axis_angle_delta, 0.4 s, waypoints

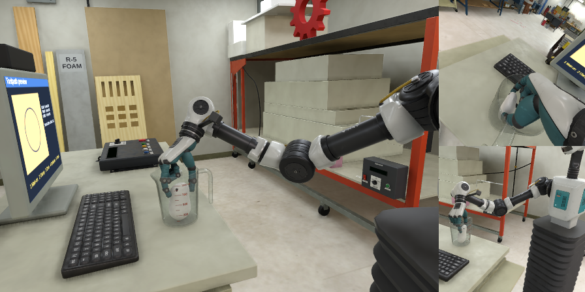R 563 -281 90, -11 18 -98, 82 57 2, 31, tips 16 16 125, 15 79 125, 6 45 64, -10 42 58, -22 41 53. Camera 433 403 360, 3 -97 -22, -100 -3 -4

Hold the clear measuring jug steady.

position: 0.0 0.0 0.0; rotation: 0.51 0.85 0.12 0.1; gripper: 3.7; thumb: 0.0 -0.4 0.0; index: 0.0 0.3 0.0; middle: 0.0 0.0 0.0; ring: 0.0 -0.1 0.0; little: 0.0 0.0 0.0
